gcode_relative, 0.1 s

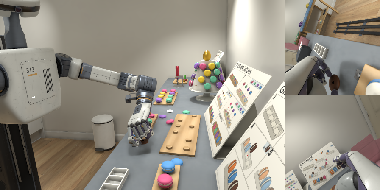R 351 -447 346, 61 73 -31, 77 -63 7, 96, tips 15 -12 123, 21 106 124, 4 106 125, -13 107 122, -28 104 102. L 542 -24 32, 35 -15 -93, 40 92 0, 19, tips 16 -23 107, 17 -69 108, 7 -44 68, -10 -40 60, -21 -40 55. Base. Camera 725 -673 377, -26 94 -24, 97 25 -7

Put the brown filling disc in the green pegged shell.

T2 G91 G1 X-3.3 Y17.4 Z8.5 A-0.2 B0.2 C0.2 S3.9
